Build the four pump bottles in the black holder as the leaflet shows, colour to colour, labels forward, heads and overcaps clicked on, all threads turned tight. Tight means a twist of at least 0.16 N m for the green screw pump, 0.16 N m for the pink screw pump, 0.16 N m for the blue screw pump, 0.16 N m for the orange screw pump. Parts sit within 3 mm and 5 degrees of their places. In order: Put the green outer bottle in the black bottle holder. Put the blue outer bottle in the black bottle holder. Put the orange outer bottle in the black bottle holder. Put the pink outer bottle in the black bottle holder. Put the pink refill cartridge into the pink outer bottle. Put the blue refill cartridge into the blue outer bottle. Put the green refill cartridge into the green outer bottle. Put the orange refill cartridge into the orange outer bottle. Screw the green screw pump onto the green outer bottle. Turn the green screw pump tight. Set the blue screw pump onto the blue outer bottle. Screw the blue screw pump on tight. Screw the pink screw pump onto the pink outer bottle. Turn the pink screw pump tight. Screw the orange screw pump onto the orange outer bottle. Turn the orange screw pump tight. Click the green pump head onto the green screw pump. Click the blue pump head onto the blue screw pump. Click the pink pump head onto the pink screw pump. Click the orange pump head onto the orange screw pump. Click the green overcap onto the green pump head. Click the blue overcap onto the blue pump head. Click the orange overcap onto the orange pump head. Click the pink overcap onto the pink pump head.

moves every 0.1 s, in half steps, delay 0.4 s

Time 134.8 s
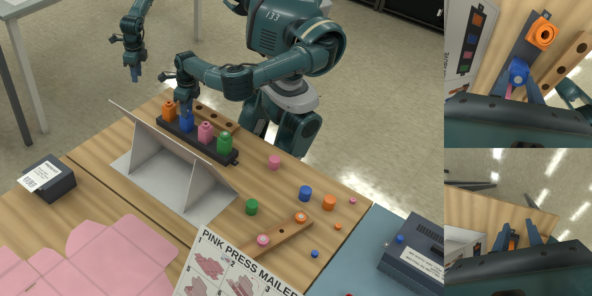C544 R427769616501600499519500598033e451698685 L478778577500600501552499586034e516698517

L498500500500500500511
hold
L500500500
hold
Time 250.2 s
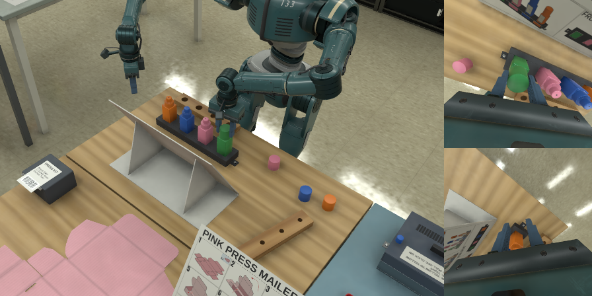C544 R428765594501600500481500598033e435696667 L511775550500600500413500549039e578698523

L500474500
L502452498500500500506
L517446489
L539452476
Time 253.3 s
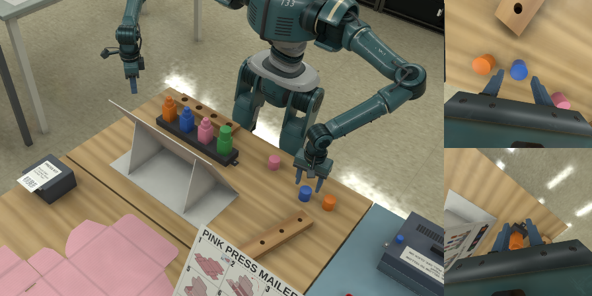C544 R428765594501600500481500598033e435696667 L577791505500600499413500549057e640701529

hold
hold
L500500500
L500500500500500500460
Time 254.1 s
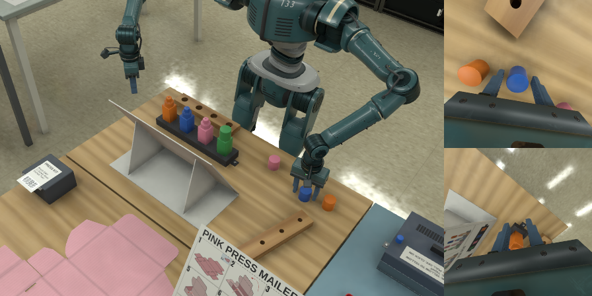C544 R428765594501600500481500598033e435697667 L577800505500600500413500549057e636703527

L500500500500500500490
L500500500500500500490
hold
hold
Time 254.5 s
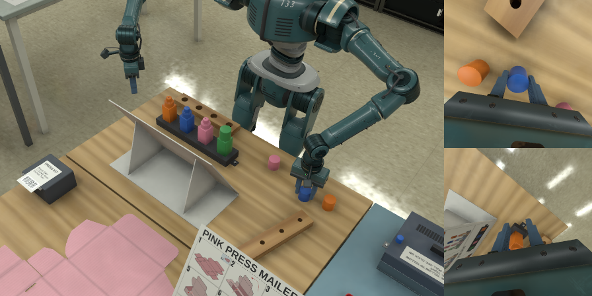C544 R428765594501600500481500598033e435697667 L577800505500600500413500549039e636703527

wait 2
L496472508
L489444519
L468430544
L449430571
L434436585
L426444588
L420452586e432484471
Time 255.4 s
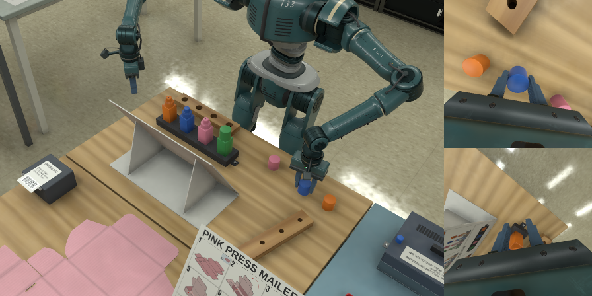C544 R428765594501600500481500598033e435697667 L574790510499600499413500549039e638700528

L416458584e416484470
L410464585e401486473
L408466583e389490480
Re502498502 L404466579e385488486
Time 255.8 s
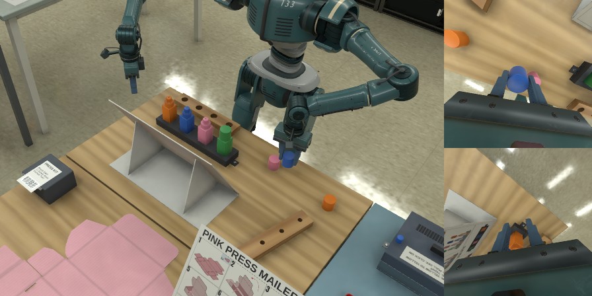C544 R428765594501600500481500598033e435697667 L558777528500600499413500549039e629698524

L402470575e380488496
L399474571e376488508
L397476571
L393476565
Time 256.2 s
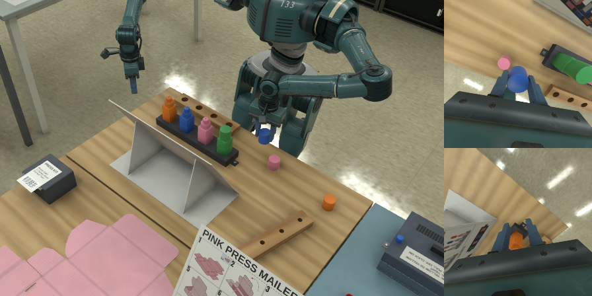C544 R428765594501600500481500598033e435697667 L538769546500600500413501549039e605695519

L389478564500500502500
L389484560
L387488554
L384494548
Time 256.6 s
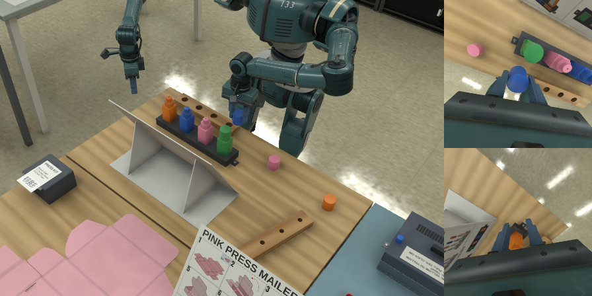C544 R427765594501600500481500598033e435697667 L516764561501600500413501549039e578693523

L388502542
L411516528
L441526515
L472522503
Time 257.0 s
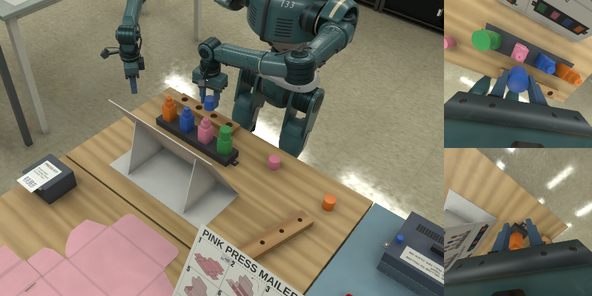C544 R428765594501600500481500598033e435697667 L491761573501600500413501548039e554694535

hold
L500502496
hold
hold
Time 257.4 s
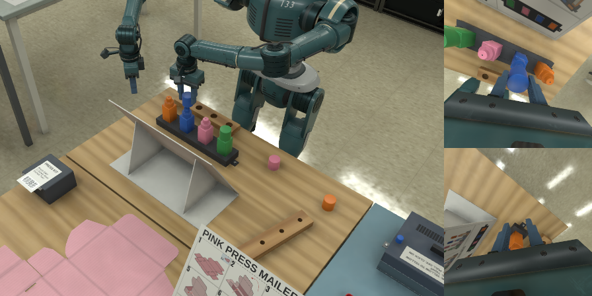C544 R427765594501600500481500598033e435697667 L477765578500600500413500548039e543698545

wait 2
L500510498
L500520496
L500526496
L500530498
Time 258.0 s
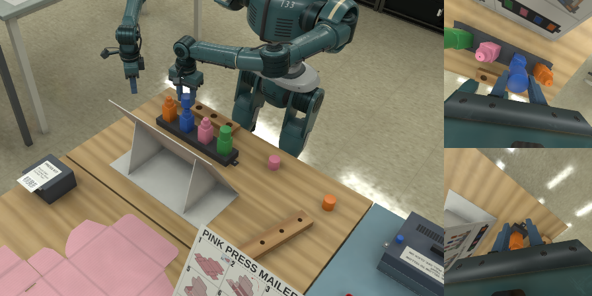C544 R428765594501600500481500598033e435697667 L477765578500600500413500549039e543698545

L500530500
L500528500
L500522498
L500520500
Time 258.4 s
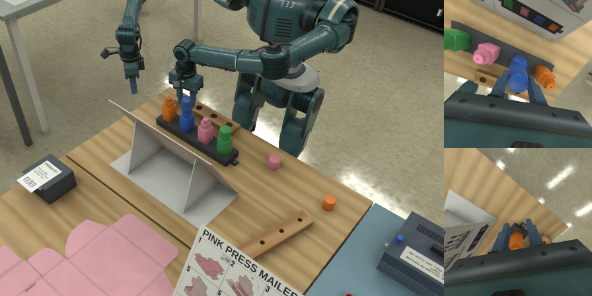C544 R428765594501600500481500598033e435697667 L477769577500600500413500549039e543701545

L500522500
L500522500
L500522498
L500520498
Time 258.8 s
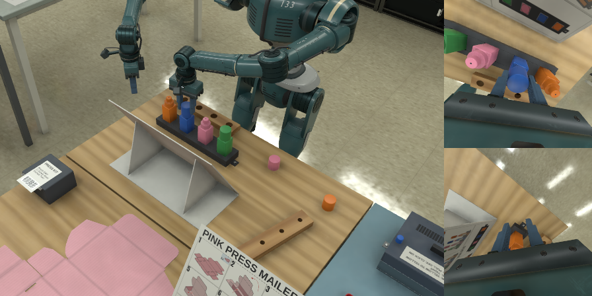C544 R428765594501600500481500598033e435697667 L477775577500600500413500549039e543704546

L500506498
L500494498
L500490498
hold
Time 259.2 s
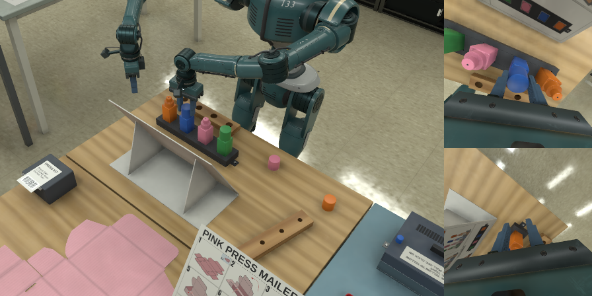C544 R428765594501600500481500598033e435697667 L477776577500600500413500549039e543704546

hold
hold
hold
hold
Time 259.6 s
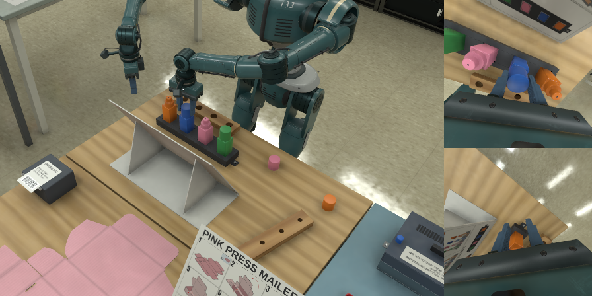C544 R427765594501600500481500598033e435697667 L477775577500600500413500549039e543703546

hold
L500504500
L500508500498500500512
L500508500
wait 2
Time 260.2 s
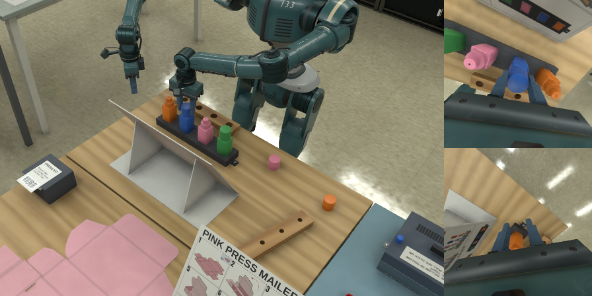C544 R428765594501600500481500598033e435697667 L477775577500600500413500548039e543704546

L500496500
L500472500
R504498500500500500524 L504448500500500500506
R526490499500502498500 L528446493
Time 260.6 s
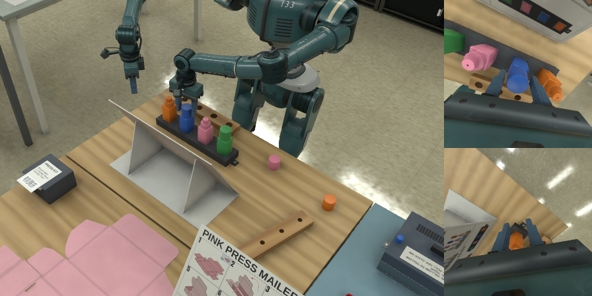C544 R428765594501600500481500598033e435697667 L477777577500600500413500548051e543704546

R552480495500506496500 L555456479498500502500
R584482490502508496500 L582474464496500502500
R609490485502508494500 L602488453494500502500e583474434
R619498480502510492500 L609500444494500502500e595478435
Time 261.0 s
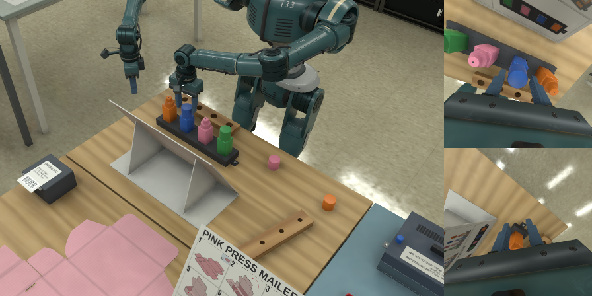C544 R428765594502600500482500598042e435697667 L478769577500600499413500549057e545699543

R621502476502512492500 L611506438494500502500e605480441
R619504470502512492500 L607508437494500502500e608490451
R619506468499512490500 L605510435492500502500e614494458
R618508464499514490500 L605514429492500502500e619498468
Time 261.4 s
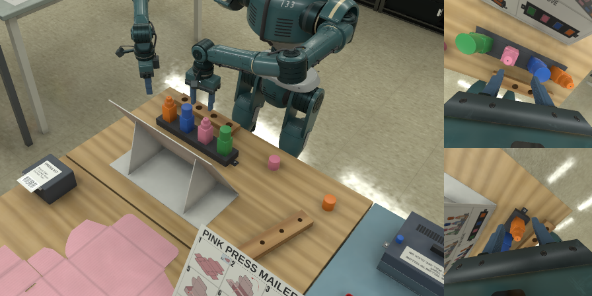C544 R448762591505600500487500599057e435695663 L497764568497600496413500549057e563693529

R618508460501514490500 L602514427492500502500e625502478
R616510456501514490500 L600516427492500502500e630502488
R614512454499514490500 L598516425492500502500e626506502
R612514452498514490500 L598518425490500504500e631504513
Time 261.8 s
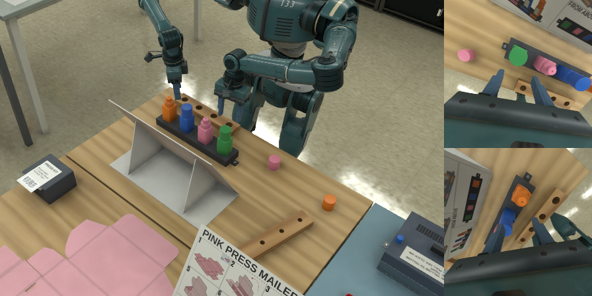C544 R471763586510599500495500600057e437696654 L517765557495599491413500549057e581692522

R610514448497514488500 L598518425490500504500
R607516443499514488500 L596520423492500502500
R605520441499514490500 L596524423492500502500
R603522439498514492500 L596524421492498502500
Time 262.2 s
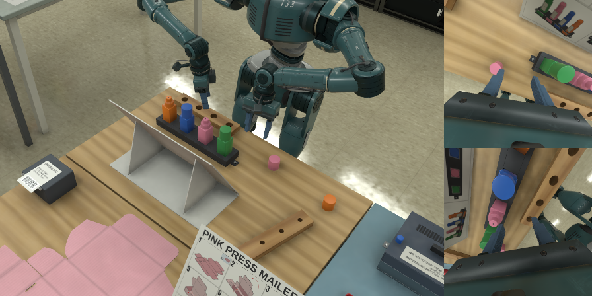C544 R496765576517599499506500600057e443699636 L539769541492599486413500549057e609692519

R603526437498514492500 L596524423492498504500
R599530433498512492500e579522436 L594528425492500504500
R593536431496512492500e583528444 L592532423494500502500
R585544430496510492500e586536454 L590536425494500502500
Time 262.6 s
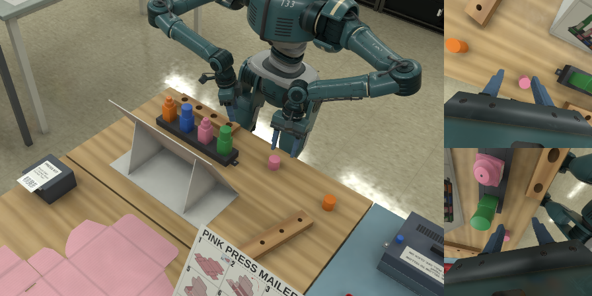C544 R523770562524597496518499598057e458706614 L562774522488597479413500549057e643696531

R575554434498510494500 L585540434494500502500
R554556451498508494500 L566544451494500502500
R529552471496506496500 L542540468
R507532486496504498500 L519522485496500500500
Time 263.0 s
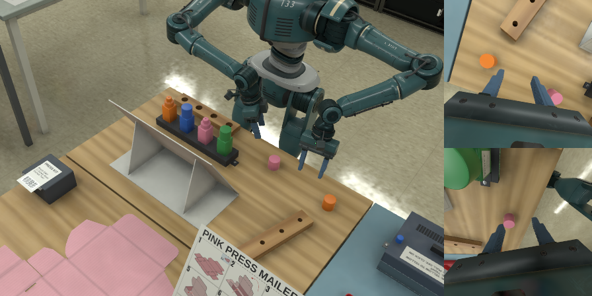C544 R544777548529595492527500596057e477713602 L583780505485595474413500549057e658699543

R500512494 L504506496498500500500
hold
hold
hold
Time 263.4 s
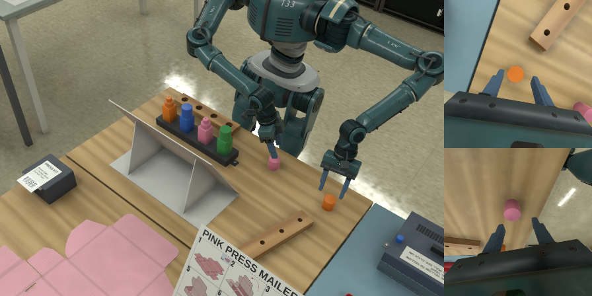C544 R555788539532594489532500595057e488719599 L596789496484594471413500549057e660700546

hold
hold
R496506496 L494512498
R494512494 L490526499
R494516494 L494540498
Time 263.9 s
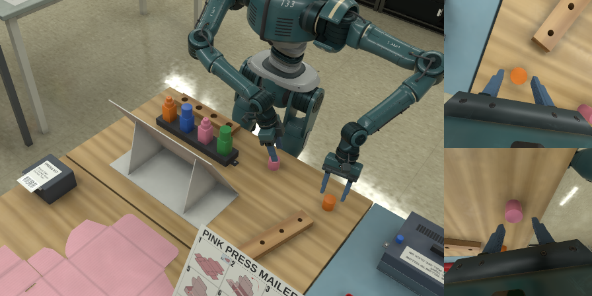C544 R555789539532594489533500595057e488720599 L596789496483594470413500549057e660699546

R496518496 L498546498
R498532498 L500536500
R500546498 L500520500500500500460
R500538500 L500506500500500500460
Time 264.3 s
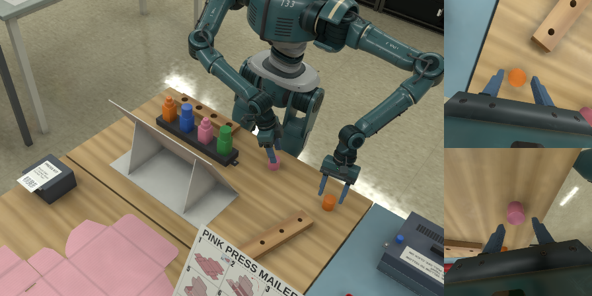C544 R553791538532594489533500595057e488721599 L594794495483594470413500549057e657700542

R500520500 L500500500500500500460
L500500500500500500460
L500500500500500500490
L500500500500500500490
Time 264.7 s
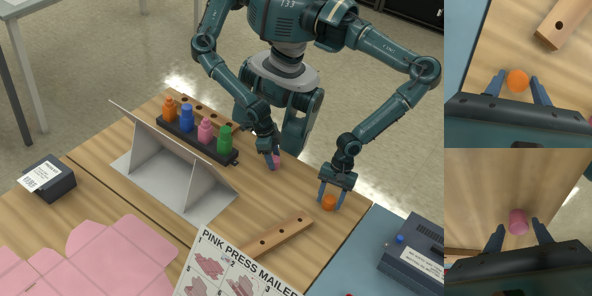C544 R553798537532594489533500595057e490724600 L594799495483594470413500549049e655701540

R500500500500500500460 L500500500500500500490
R500500500500500500460
R500500500500500500460
R500500500500500500460
R500500500500500500490
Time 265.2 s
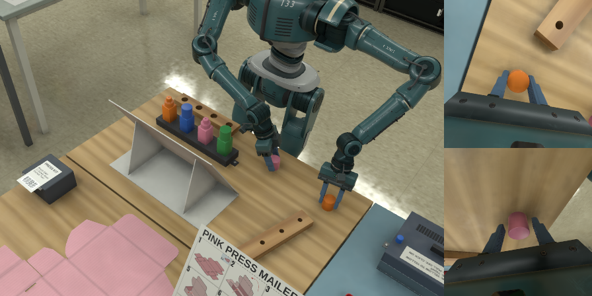C544 R553799537532594489532500595057e491725600 L594799495483594470413500549039e655701540

R500500500500500500490
R500500500500500500490
hold
hold
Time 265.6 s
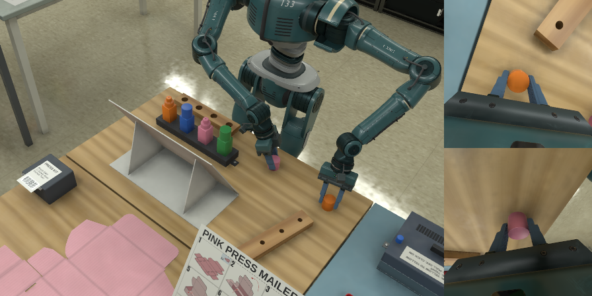C544 R553799537532594489532500595039e491725600 L594799495483594470413500549039e655701540

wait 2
R498470506500496500500
R491440514500490500500
R474422537500482500500
R455418562502474500500
R434422573502468500500
R422434576502464500500
R407444571502462500500
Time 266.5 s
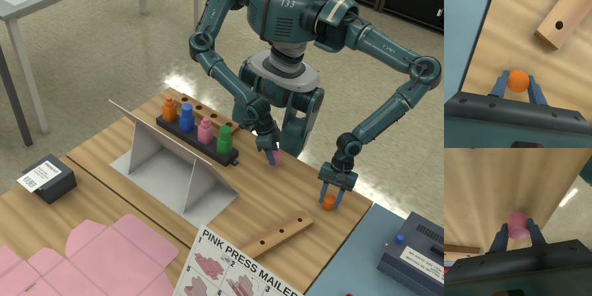C544 R552791540533594490528501596039e484720600 L594799495483594470413500549039e655701540

R397450561500460500500
R388458548500460500500
R384464536502460502500
R379472520502464502500
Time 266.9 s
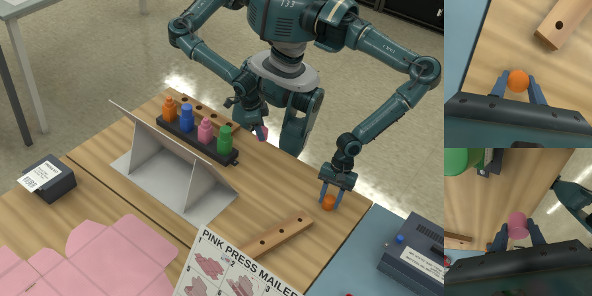C544 R539776553534594497508501600039e468713607 L594799495483594470413500549039e655701540

R380480504500466500500
R402494495500472500500
R431506491500478502500
R466508494502488502500
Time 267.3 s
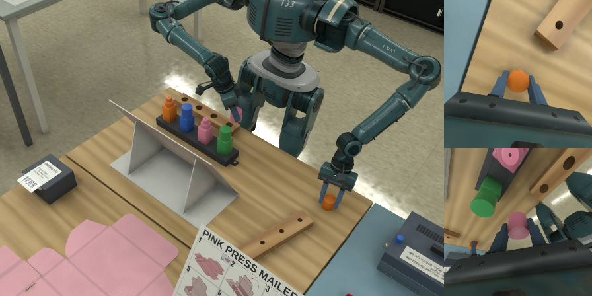C544 R513765565533594508475501597039e451706622 L594799495483594470413500549039e655701540

hold
R500502500500498500500
hold
hold
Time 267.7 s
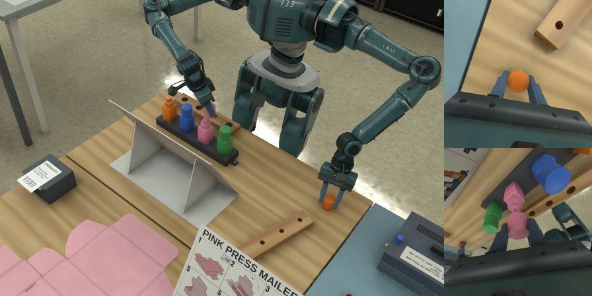C544 R495764564531594514458501591039e449705625 L594799495484594470413500549039e655701540

hold
hold
R498508496
R496518492
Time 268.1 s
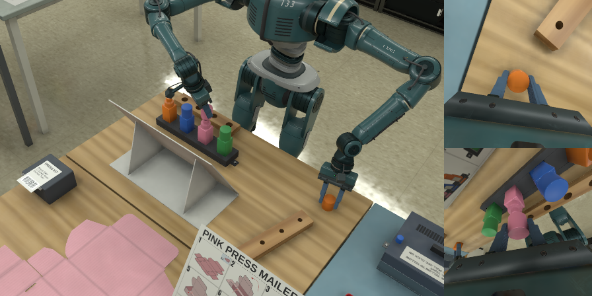C544 R494765564531594515456500590039e449705625 L594799495483594470413500549039e655701540

R496524494
R498528498
R500528500
R500524500
R500520500
R500518500
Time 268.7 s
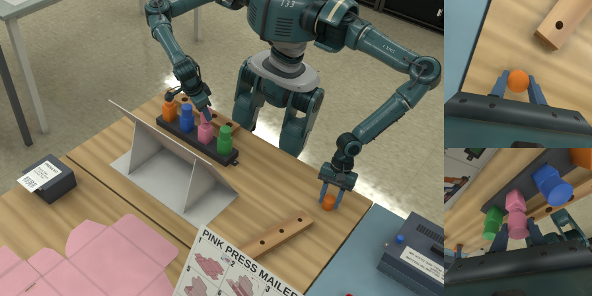C544 R493768563531594515456500590039e450707624 L594799495483594470413500549039e655701540

R502520500
R502520500
R502518502
R502514502
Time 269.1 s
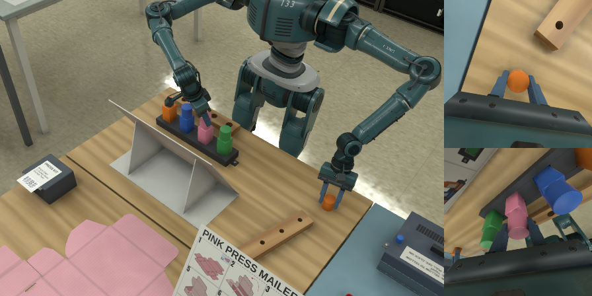C544 R493774563531594515456500590039e451710624 L594799495483594470413500549039e655701540

R500502500
R500490500
R500488500
R500490500
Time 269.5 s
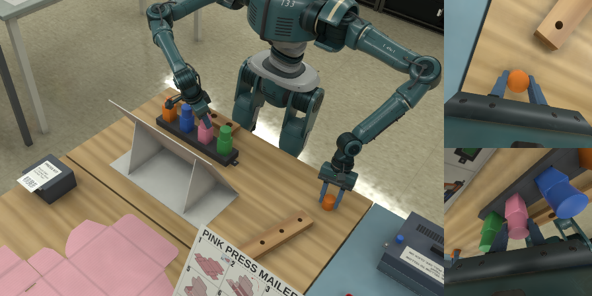C544 R493775563531594515456500590039e451711623 L594799495483594470413500549039e655700540

hold
hold
hold
hold
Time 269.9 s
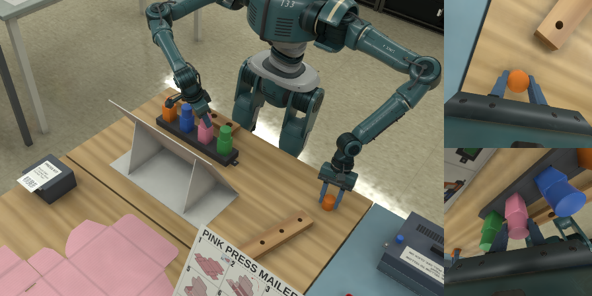C544 R493774563531594515456500590039e451710624 L594799495483594470413500549039e655701540

hold
R500506500 L492474506500502500500
R500510500500500500512 L481446515500504500500
R500508500 L454432532500506500500
L426432552500510500500
L411440561500512500500
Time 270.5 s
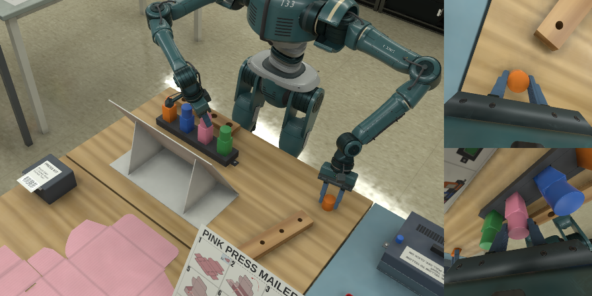C544 R493774563531594515456500590039e451710624 L594799495483594470413500549039e655701540

L405448565500512500500
L403454567500514500500
R500496500 L401458569500516500500
R500476500 L399462569500516500500
